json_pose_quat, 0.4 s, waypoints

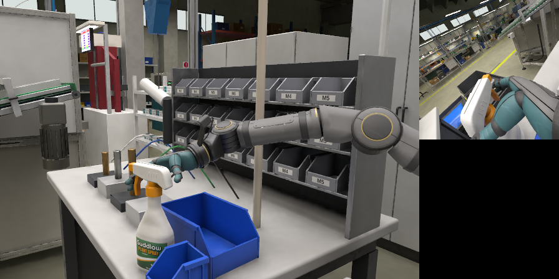R 545 -444 1037, 76 56 -33, 52 -83 -19, 81, tips 13 -20 98, 18 96 101, 3 96 102. Camera 812 152 1237, -56 -81 -17, -83 56 0
{"arm": {"position": [0.545, -0.444, 1.037], "rotation": [0.235, -0.799, -0.171, -0.527], "gripper": 0.081, "thumb": [0.013, -0.020, 0.098], "index": [0.018, 0.096, 0.101], "middle": [0.003, 0.096, 0.102]}}

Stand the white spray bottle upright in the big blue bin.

{"arm": {"position": [0.541, -0.446, 1.039], "rotation": [0.221, -0.804, -0.155, -0.529], "thumb": [0.013, -0.017, 0.100]}}
